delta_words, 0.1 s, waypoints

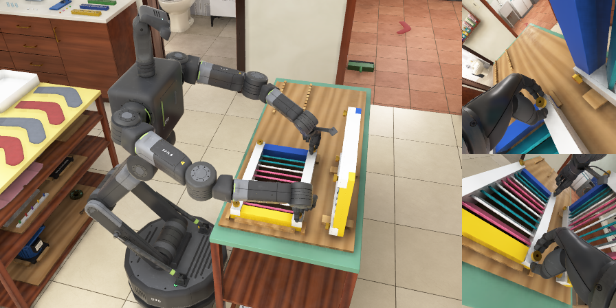R 203 1092 1016, 0 100 0, 31 0 95, 29, tips 15 25 124, 23 69 126, 7 69 125, -10 40 66, -22 39 60. L 309 1093 1382, 0 100 0, -42 0 -91, 28, tips 15 -26 124, 23 -68 125, 6 -69 125, -10 -40 66, -22 -39 59. Base. Camera 1171, -2 63 78, 100 3 0

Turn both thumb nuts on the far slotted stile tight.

R right 0 tipaway 0 close 1t500502500i500498500m500499500r500500500l500500499 L right 0 tipaway 0 close 1t500500500i500502500m500501500r500501499l500500499 B500501500
